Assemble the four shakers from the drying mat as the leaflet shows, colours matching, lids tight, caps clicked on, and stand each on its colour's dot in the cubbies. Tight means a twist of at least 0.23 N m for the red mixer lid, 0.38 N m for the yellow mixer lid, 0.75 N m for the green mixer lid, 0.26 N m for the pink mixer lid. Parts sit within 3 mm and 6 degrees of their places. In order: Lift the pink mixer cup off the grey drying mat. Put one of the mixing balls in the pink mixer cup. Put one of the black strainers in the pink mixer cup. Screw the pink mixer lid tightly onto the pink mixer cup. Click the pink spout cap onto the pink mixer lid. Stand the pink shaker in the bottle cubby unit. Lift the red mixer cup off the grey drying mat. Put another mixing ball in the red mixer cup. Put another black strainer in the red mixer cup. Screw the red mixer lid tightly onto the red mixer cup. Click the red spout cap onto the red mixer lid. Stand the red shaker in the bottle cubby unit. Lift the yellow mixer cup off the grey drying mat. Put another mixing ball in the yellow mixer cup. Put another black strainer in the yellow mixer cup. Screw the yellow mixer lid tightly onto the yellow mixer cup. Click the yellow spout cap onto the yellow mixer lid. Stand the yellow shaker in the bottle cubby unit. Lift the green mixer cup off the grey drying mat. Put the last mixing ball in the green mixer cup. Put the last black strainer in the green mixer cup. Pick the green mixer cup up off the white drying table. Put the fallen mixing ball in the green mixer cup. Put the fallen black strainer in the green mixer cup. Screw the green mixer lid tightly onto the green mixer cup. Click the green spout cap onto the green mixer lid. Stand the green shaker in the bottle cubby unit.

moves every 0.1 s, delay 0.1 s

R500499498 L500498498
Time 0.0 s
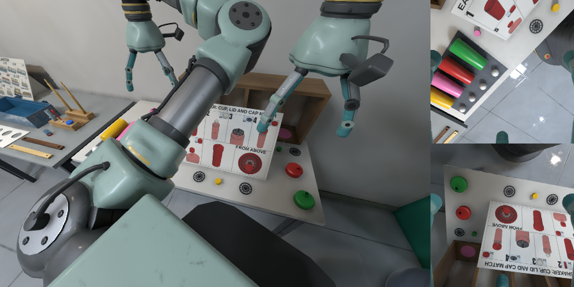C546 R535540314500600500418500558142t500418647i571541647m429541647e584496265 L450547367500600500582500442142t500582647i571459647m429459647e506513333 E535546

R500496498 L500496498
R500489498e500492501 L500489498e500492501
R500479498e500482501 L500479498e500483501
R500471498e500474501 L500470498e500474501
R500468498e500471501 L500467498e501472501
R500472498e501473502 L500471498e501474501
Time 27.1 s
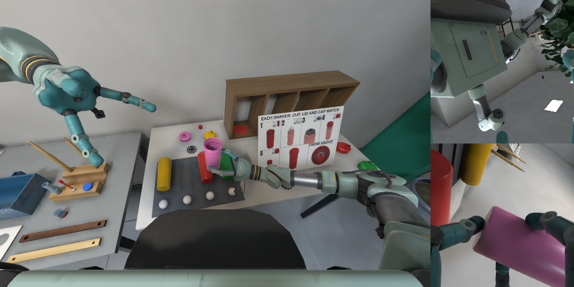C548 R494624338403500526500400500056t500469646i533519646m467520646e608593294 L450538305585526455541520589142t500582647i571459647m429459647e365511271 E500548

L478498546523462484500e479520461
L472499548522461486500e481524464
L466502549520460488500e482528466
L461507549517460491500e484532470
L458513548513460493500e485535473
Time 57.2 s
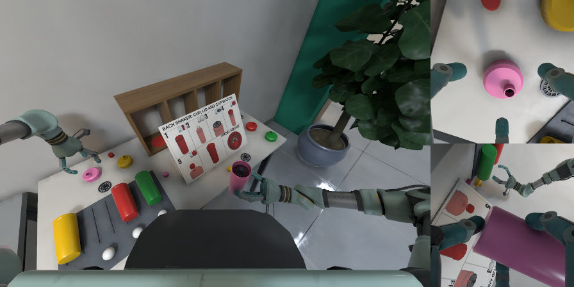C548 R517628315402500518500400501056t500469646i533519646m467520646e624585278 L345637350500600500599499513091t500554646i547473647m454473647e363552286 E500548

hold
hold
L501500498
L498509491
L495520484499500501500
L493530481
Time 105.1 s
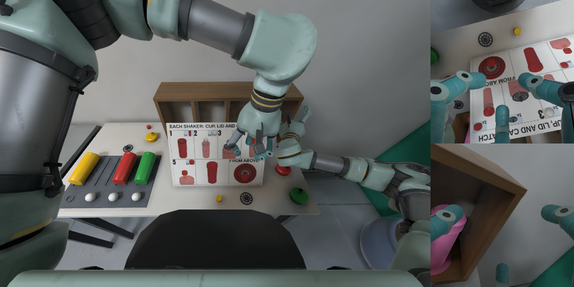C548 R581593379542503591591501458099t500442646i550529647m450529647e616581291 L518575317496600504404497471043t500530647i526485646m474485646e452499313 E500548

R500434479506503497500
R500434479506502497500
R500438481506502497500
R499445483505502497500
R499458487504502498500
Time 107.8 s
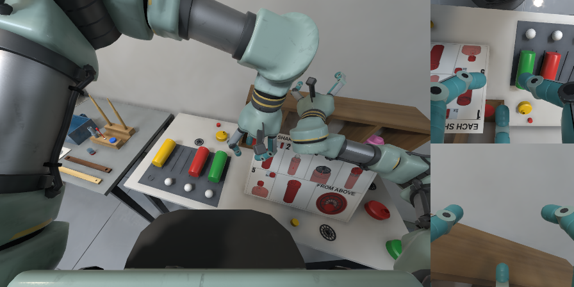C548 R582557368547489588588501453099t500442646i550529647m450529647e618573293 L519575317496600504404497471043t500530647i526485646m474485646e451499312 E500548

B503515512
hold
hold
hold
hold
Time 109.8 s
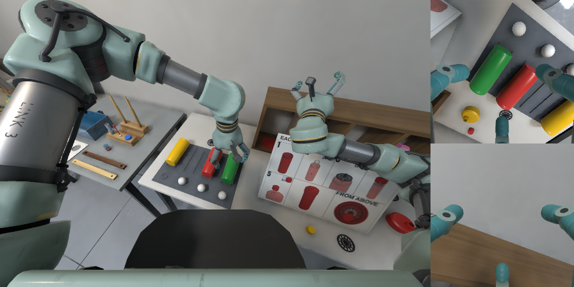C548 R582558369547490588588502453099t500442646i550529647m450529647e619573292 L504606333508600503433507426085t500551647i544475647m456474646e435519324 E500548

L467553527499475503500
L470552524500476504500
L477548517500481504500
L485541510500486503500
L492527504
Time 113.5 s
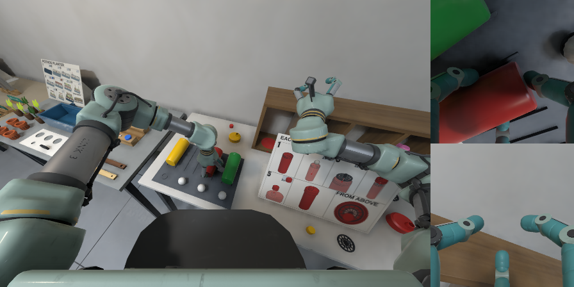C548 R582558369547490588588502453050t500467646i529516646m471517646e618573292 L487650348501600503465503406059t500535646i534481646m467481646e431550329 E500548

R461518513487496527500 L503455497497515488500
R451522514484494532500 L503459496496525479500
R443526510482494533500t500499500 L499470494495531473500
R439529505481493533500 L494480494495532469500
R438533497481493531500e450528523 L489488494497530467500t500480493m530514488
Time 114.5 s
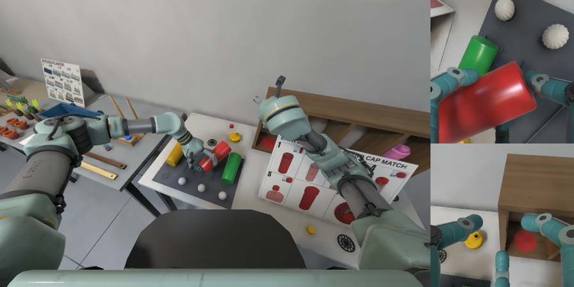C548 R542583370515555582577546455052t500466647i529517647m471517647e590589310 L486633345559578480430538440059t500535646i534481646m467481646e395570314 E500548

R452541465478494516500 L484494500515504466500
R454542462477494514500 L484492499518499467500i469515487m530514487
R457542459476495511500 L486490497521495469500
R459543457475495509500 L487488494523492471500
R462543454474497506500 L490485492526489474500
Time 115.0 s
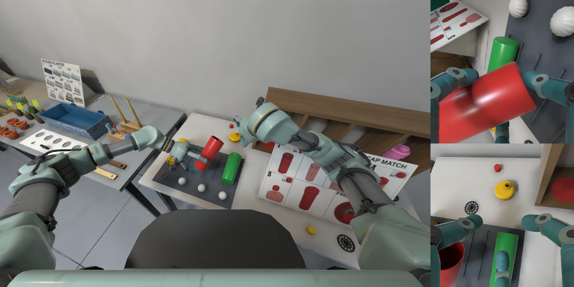C548 R524599358497576565571547448052t500466647i529517647m471517647e588586312 L481631345586550489451573453059t500535646i534481646m467481646e384586300 E500548

R465543452473498503500 L493482490527487476500
R469543450472500500500e476504509 L495480489529486478500
R472542449471502498500e474504509 L495479488529485479500
R475543448471504496500e473506508 L494480488527486482500i469514487m531513487e507547445
R479542449471505494500e473507506 L494483490523488486500e512543451
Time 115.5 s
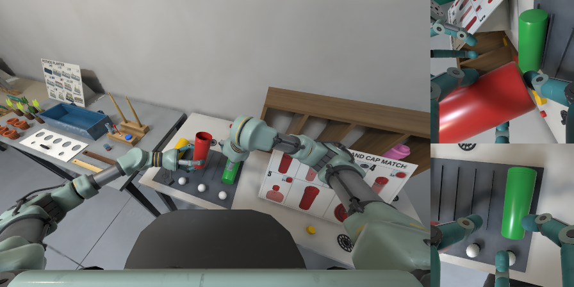C548 R510617339492594533571529435052t500466647i529517647m471517647e580587316 L478623343597518517485597479059t500535646i534481646m467481646e377602279 E500548

R486540457475506494500 L496488493516492491500e512530467
R492536468480505495500
R497525481
R500514491494502499500 L502498499501499499500
hold
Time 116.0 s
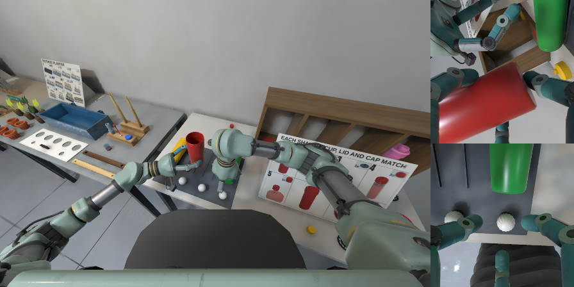C548 R504633323500600502567501426052t500466647i529517647m471517647e572591317 L477618341595501530499600500059t500535646i534481646m467481646e380612266 E500548

R501500499499500500500
hold
R501498499
hold
hold
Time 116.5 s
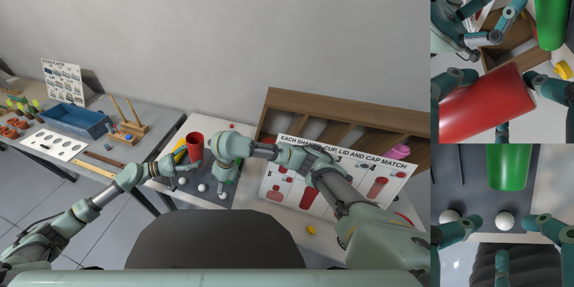C548 R504634322500600500567500426052t500466647i529517647m471517647e572592316 L477618341595500530500600500059t500535646i534481646m467481646e380613265 E500548

hold
R503499499 L502498499
L503498499
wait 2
Lt500481494i468513487m532512487
hold
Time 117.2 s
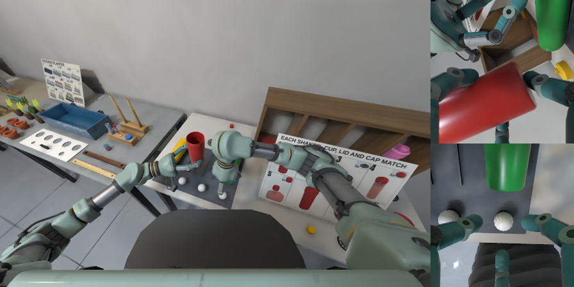C548 R504635322500600500567500426052t500466647i529517647m471517647e572592316 L477618341595500530500600500059t500535646i534480646m467480646e380613266 E500548

hold
R499510492
R498521486501500500500
R498533483
R498537486e497538476
R499535491
R500530495
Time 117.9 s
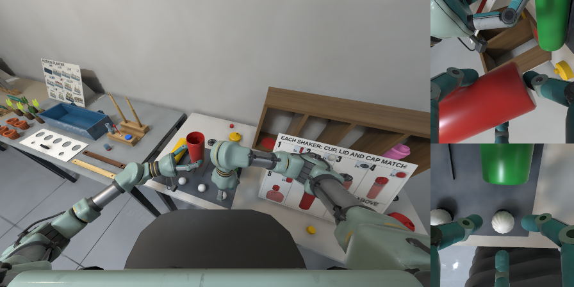C548 R504644318500600500567500425052t500466647i529517647m471517647e571602310 L477618341595500530500600500059t500535646i534480646m467480646e380613266 E500548

R501522497
R501514498
R501507499
hold
hold
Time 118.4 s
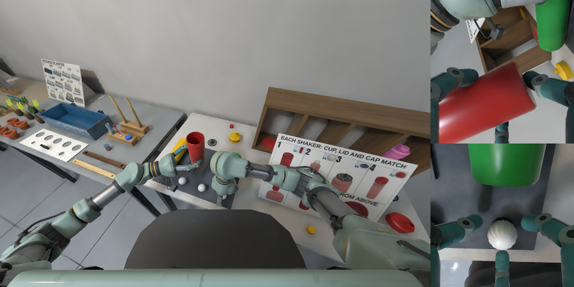C548 R503652317500600500567500425052t500466647i529517647m471517647e571608306 L477618341595500530500600500059t500535646i534480646m467480646e380613266 E500548

hold
Rt500504500i496497500m503498500 Lt500483494i468512487m532513486
Rt500512500i489493500m510494500
Rt500512500m510494500
Rt500512500i490494500m510494500
Rt500505500m505497500
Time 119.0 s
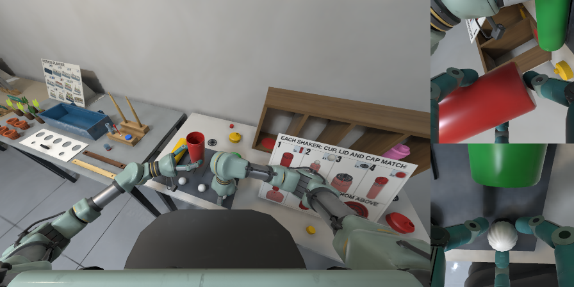C548 R503652317500600500567500425034t500476647i521512647m478513647e571608305 L477618341595500530500600500059t500535646i534480646m467480646e380613266 E500548

Rt500503498i494497497m505497497
Rt500509495i487493492m512493493
Rt500514492i481489488m519489489
R501497499t500515493i481489489m520489490
R501484499 Lt500483495m532512487
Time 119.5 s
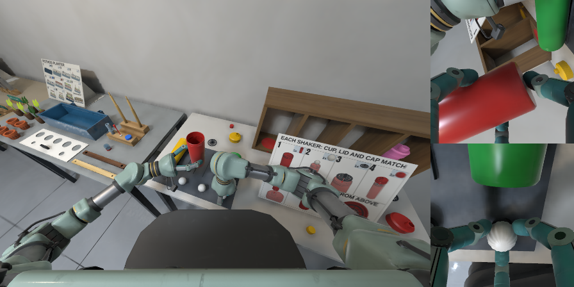C548 R503652317500600500567500426028t500478646i518511646m480511646e571608305 L477618341595500530500600500059t500535646i534480646m467480646e380613266 E500548

R501467499500498500500t500510496i488493494m514493494
R501448500500494498500e499455533
R501436500501489497500
R500430500501486496500i486492493m514491493
R499428500500484496500t500512495i484491492m516490492
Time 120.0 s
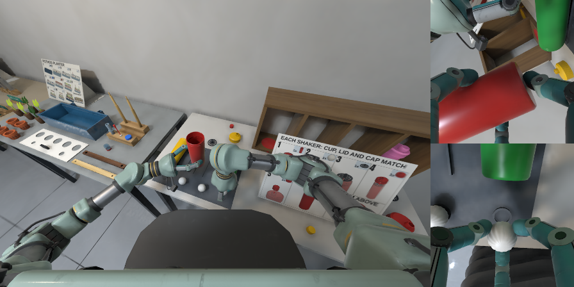C548 R504640317501600501570500429029t500478646i519511646m480512646e571597314 L477618341595500530500600500059t500535646i534480646m467480646e380613266 E500548

R496428501499483496500t500514494i482490491m518489491e487427531
R494428504499482496500i482490490m519489490e485429525
R489429509499480497500e483428520
R484431514499479498500e481431515
R479434519498478499500e478434510
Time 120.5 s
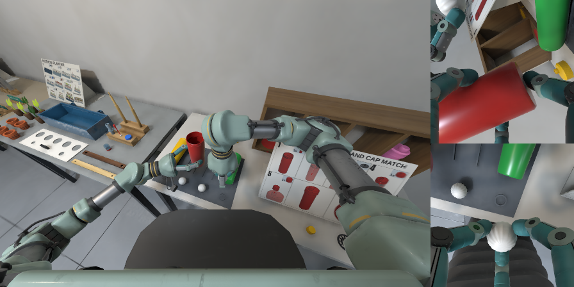C548 R501609319506600502586496450028t500478646i518511646m480511646e564562327 L477618341595500530500600500059t500535646i534480646m467480646e380613266 E500548

R476436522498477500500t500512495i485491493m516491492e477438505
R473439526498476501500t500510496i488493494m513492493e476446502 Le502498502
R471442529498476502500e473453500
R468445531498475503500e471459498
R466450533498474504500m514492494e468466497 Lt500484495i467512487m533511486
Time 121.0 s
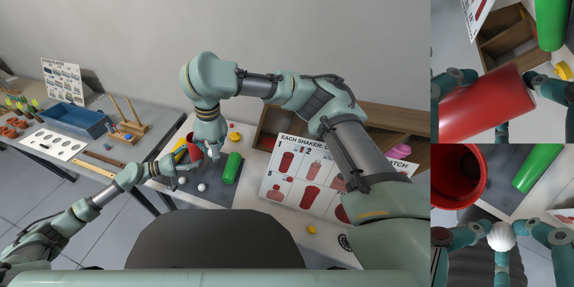C548 R491585329506600501598495479029t500478646i518511646m480511646e555539329 L477618341595500530500600500059t500535646i534480646m467480646e380612266 E500548

R466470531498473504500i487492494e467486498
R468491529499473505500t500512495i486492493m515491493
R478514519499480504500i485491493m517490492
R488527510500487503500t500514494i483490491m518489491
R497524503i482490491m519489490
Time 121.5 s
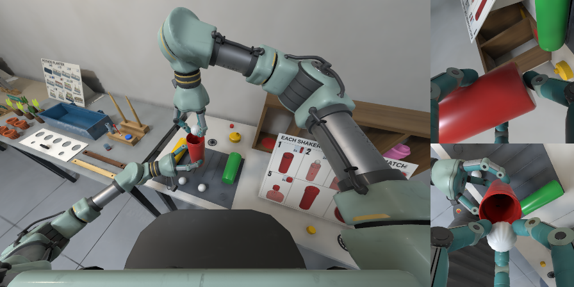C548 R478578341500600499599500513028t500478646i518510646m480511646e544541329 L477618341595500530500600500059t500535646i534480646m467480646e381613266 E500548

R501514499 Li467511488m532511487
L501498498
hold
hold
hold
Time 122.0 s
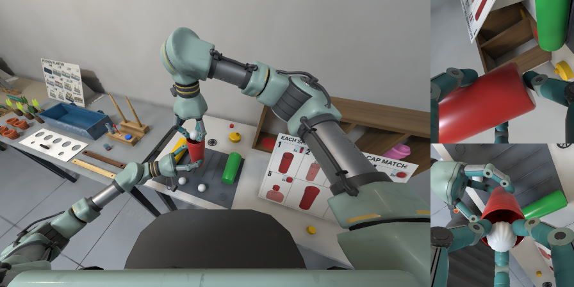C548 R478583341499600500599501516028t500478646i518510646m480511646e544544329 L477618341595500530500600500059t500535646i534480646m467480646e380613266 E500548

Rt500507497i491495496m510494496
Rt500501500i499500500m501500500
Rt500498500i501501500m499501500 Lt500485496i467511487m532511486
Rt500497500i502501500m498501500
Rt500496500i503501500m497501500
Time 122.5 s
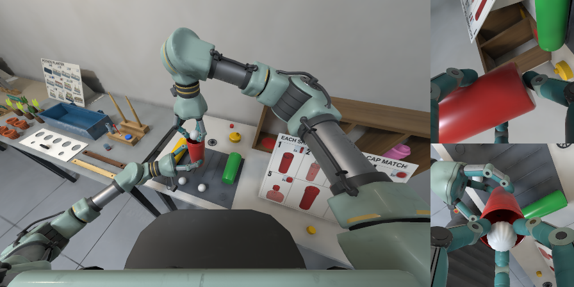C548 R478583341499600500599501516032t500476646i520512647m478513647e544544329 L477618341595500530500600500059t500534646i534479646m467480646e380613266 E500548

R501499499t500495500i506503500m496502500
Ri505503500m497502500
hold
Rt500499500
hold
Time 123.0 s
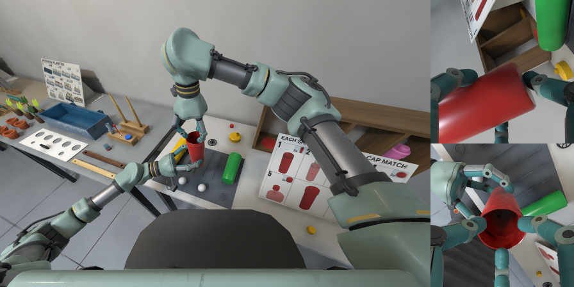C548 R478583341499600500599501516043t500471646i525515647m474515647e544545329 L477618341595500530500600500059t500534646i534479646m467480646e380613266 E500548

R501493499
R501484499
R502474499
R502469498
R502472498
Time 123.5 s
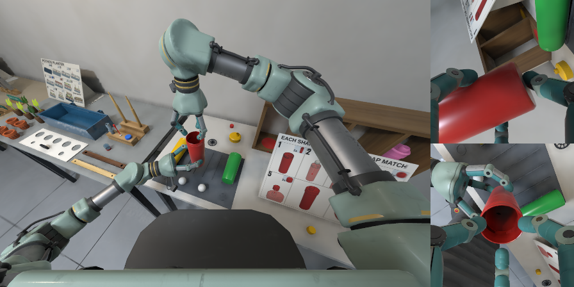C548 R478578341499600500599501516043t500470646i526515647m474515647e544539328 L477618341595500530500600500059t500534646i534479646m467480646e380613266 E500548

hold
hold
hold
hold
hold
Lt500486496i467511487m533510486 B498495500
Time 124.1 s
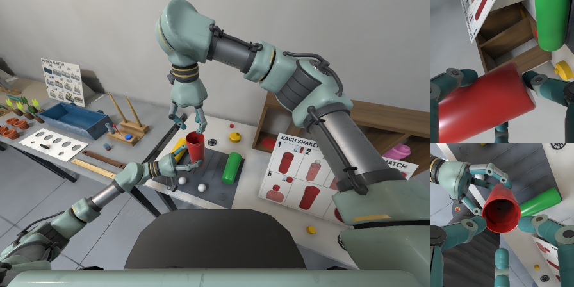C548 R478573341499600500599501516043t500470646i526515647m474515647e544536328 L477618341595500530500600500059t500534646i534479646m467480646e380613266 E500548

B495486500
B490474500
B486464499
B482454499
B479446498
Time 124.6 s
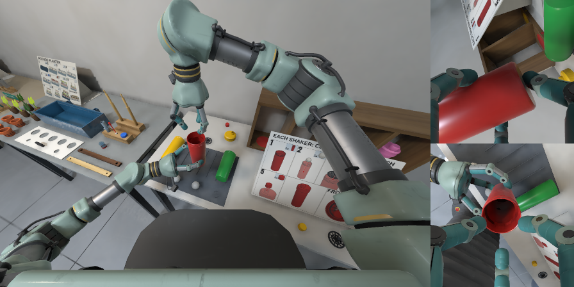C548 R479573341500600500599501516043t500470646i526515647m474515647e547535327 L479618340595500530500600500059t500534646i534479646m467479646e382613265 E500548

B476439499
B474435498
B474433499
B474432498
B474433498
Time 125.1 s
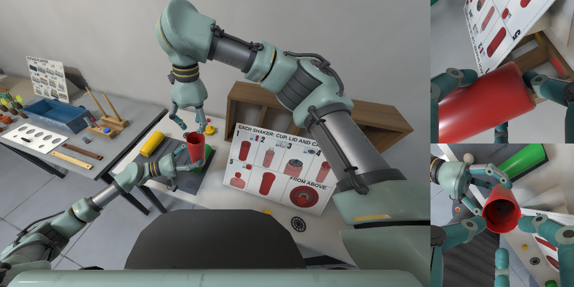C548 R478573341499600500599501516043t500470646i526515647m474515647e541536329 L477618341595500530500600500059t500534646i534479646m467479646e377613267 E500548

B475435498
B477441499
B479447499
B482456499
Lt500487496 B486465499
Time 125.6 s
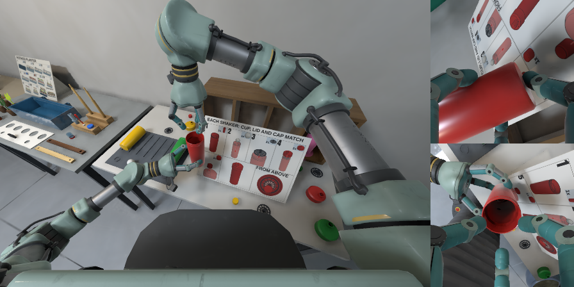C548 R477573341499600500599501516043t500470646i526515647m474515647e540536329 L477618341595500530500600500059t500534646i534479646m467479646e377613267 E500548

B491476499
B495487499
hold
hold
hold
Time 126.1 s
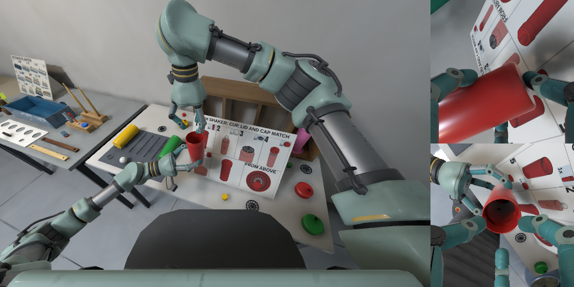C548 R478573342499600500599501516043t500470646i526515647m474515647e543536328 L477618341595500530500600500059t500534646i534479646m467479646e380613266 E500548

hold
hold
hold
hold
hold
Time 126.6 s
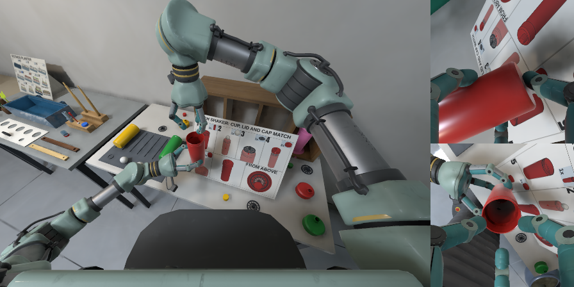C548 R478573341499600500599501516043t500470646i526515647m474515647e544536328 L477618341595500530500600500059t500534646i534479646m467479646e380613266 E500548

Lt500488496i466510487
hold
hold
R502498498
Ri499500500m501500500
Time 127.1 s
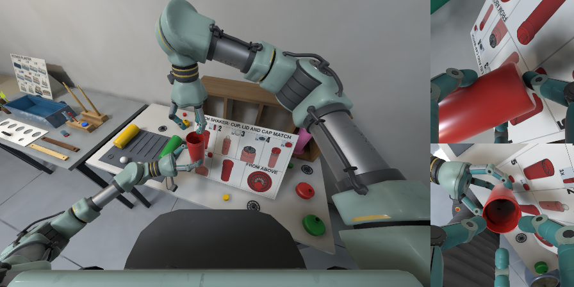C548 R478573341499600500599501516043t500470646i526515647m474515647e544536328 L477618341595500530500600500059t500534646i534479646m467479646e380613266 E500548

R511503495501502502500t500505500i496498500m505498500
R525511490502506505500
R542520485502510508500t500505500i496497500m504497500
R554526480502512510500t500501500i499499500m501499500
R558531477502512510500t500504499i494496498m506496498
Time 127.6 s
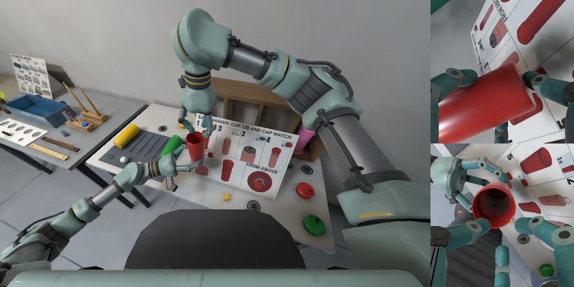C548 R488578338493600502599507508033t500476646i522512647m479512647e558542328 L477618341595500530500600500059t500534646i534479646m467479646e381613266 E500548

R556535475502512508500t500502500i497499500m502499500
R551540474501511506500t500505498i493496497m507496497
R547543474500510504500t500499500i501501500m499500500e553546482
R544546473499509502500t500499501i501501501m499501501
R543548473498508500500m497502502
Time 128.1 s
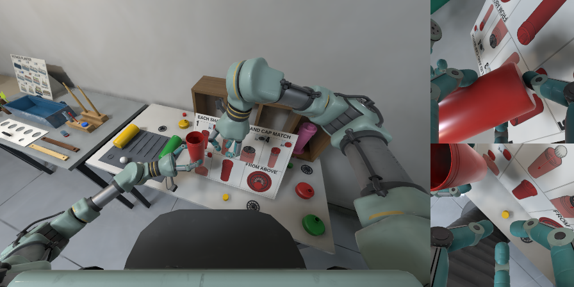C548 R507594328484599506598516493026t500478646i518510646m482510646e582558323 L477618341595500530500600500059t500534646i534479646m467479646e380612266 E500548

R541550473498507498500t500500501
R540551473497505496500
R538552473497504495500
R538551473497504493500e528536472
R537551474497504492500e525536471
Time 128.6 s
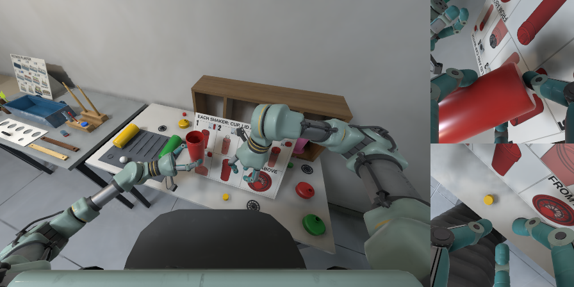C548 R523614318489599503598511485028t500478647i519511647m481511647e596573313 L477617341595500530500600500059t500534646i534479646m467479646e379612266 E500548

R536551475497504492500
R530549480498503492500
R522545485498502494500
R513533491499501495500
hold
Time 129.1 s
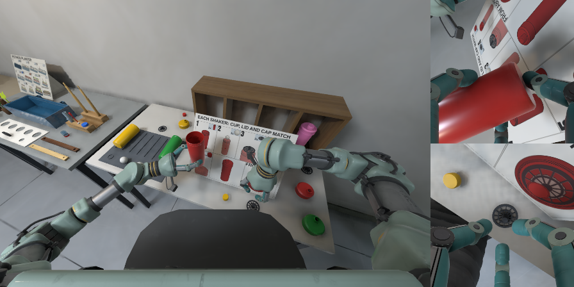C548 R534634311499600500598501481028t500478647i519511647m481511647e603586303 L477618341595500530500600500059t500534646i534479646m467479646e380613266 E500548

R502507498
hold
hold
hold
R502510493
R504521487500500501500
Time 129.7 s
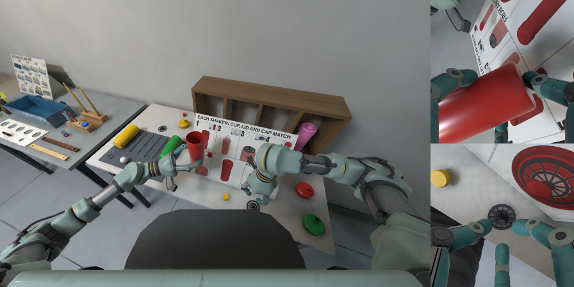C548 R534636311500600500598500481028t500478647i519511647m481511647e603588302 L477618341595500530500600500059t500534646i534479646m467479646e380613266 E500548

R505533484
R504537486e503534472 Lt500489497i466509486
R502535492e499532475
R501530496
R500522498
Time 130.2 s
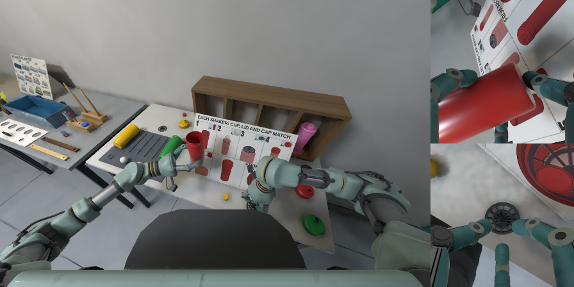C548 R536647306499600500598500481028t500478647i519511647m481511647e604597294 L477618341595500530500600500059t500534646i534479646m467479646e380613266 E500548

R500514499
R500507499
hold
hold
hold
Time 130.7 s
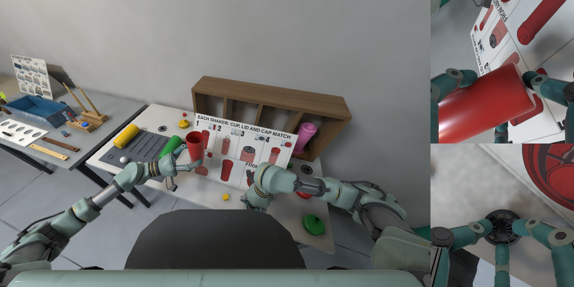C548 R536654306499600500598501481028t500478647i519511647m481511647e604602290 L477618341595500530500600500059t500534646i534479646m467479646e380613266 E500548

Rt500505500i497498500m504498500
Rt500506500i496497500m505497500
Rt500506500i496497500
Rt500506500i496497500m505497500
Rt500506500i495497500m505497500
Rt500506500i495498500m505497500
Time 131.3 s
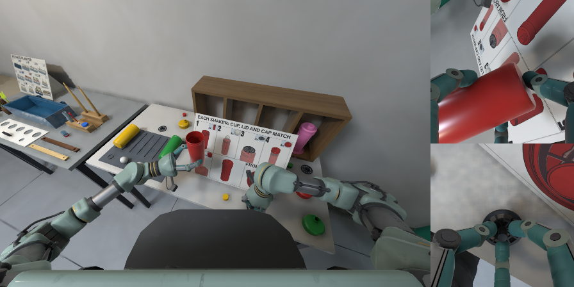C548 R536654306499600500598501481014t500486647i514508647m487508647e604602290 L477618341595500530500600500059t500534646i534479646m467479646e380613266 E500548

Rt500506500i495497500m505497500
Rt500502499i498499499m503498499
Rt500505497i494496496m507496496
Rt500508495i489494493m511494493
R500497499
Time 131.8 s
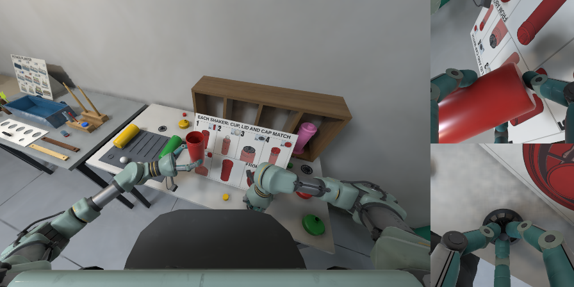C548 R536653306499600500598501481008t500489647i512507647m489506648e604602290 L477618341595500530500600500059t500534646i534479646m467479646e380613266 E500548

R500484499
R499468501500499499500
R497451506501498497500t500507496
R493440512501497495500
R487436518501496493500
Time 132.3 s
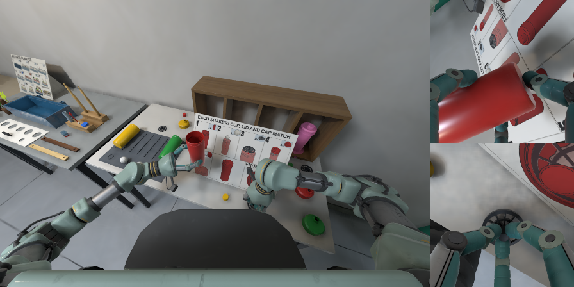C548 R535644307501600501598499482007t500490646i511506647m490506647e603593299 L477618341595500530500600500059t500534646i534479646m467479646e380613266 E500548

R483435523501495493500
R479437526501495493500e466437548
R476438527501495494500e466441540
R473440527501494495500
R470441527500494496500
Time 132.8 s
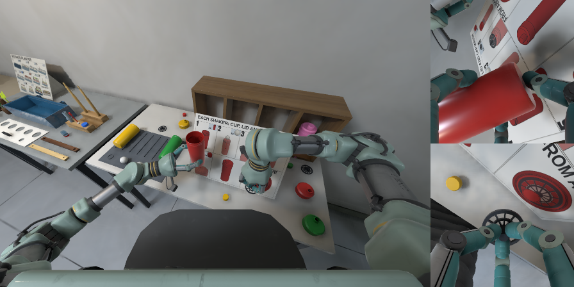C548 R529622316509600502599492488007t500490646i511506646m490506647e593572315 L477618341595500530500600500059t500534646i534479646m467479646e380613266 E500548

R467443527500493498500
R464445527499493499500
R460447525499492501500
R457449523499492502500
R454452521499492503500e456462510
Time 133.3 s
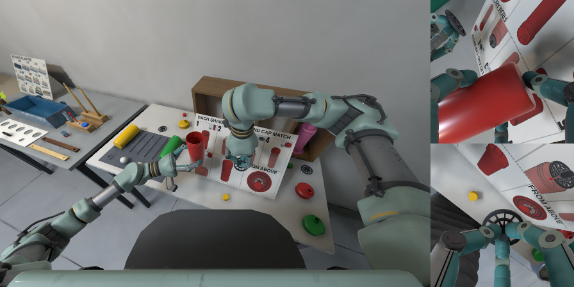C548 R515598328512599503599488498007t500490646i511506646m490506647e575548326 L477618341595500530500600500059t500534646i534479646m467479646e380613266 E500548

R451454520499491504500e455467508
R448457519498491505500e453473506
R446458518498491506500
R446461517498491507500
R447466516499491507500
